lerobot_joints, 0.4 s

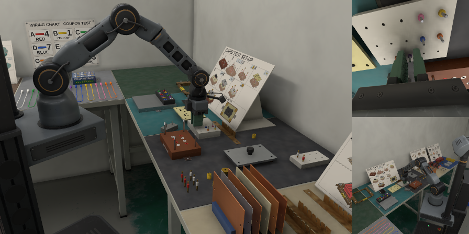R joints 32 48 88 0 44 -5, 498 -271 45, 0 0 -100, -45 -89 0, 14. Torso joints 523. Base. Camera -334 -1030 557, 63 67 -40, 73 -69 -1
{"j1.pos": 31.7, "j2.pos": 47.9, "j3.pos": 88.1, "j4.pos": 0.0, "j5.pos": 44.3, "j6.pos": -5.2, "grip.pos": 15, "t1.pos": 523.1, "forward.pos": 0.0, "left.pos": 0.0, "turn_left.pos": 0.0}

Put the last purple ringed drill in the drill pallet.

{"j1.pos": 31.7, "j2.pos": 48.0, "j3.pos": 88.0, "j4.pos": 0.0, "j5.pos": 44.2, "j6.pos": -5.2, "grip.pos": 0, "t1.pos": 523.1, "forward.pos": 0.1, "left.pos": 0.0, "turn_left.pos": 0.0}
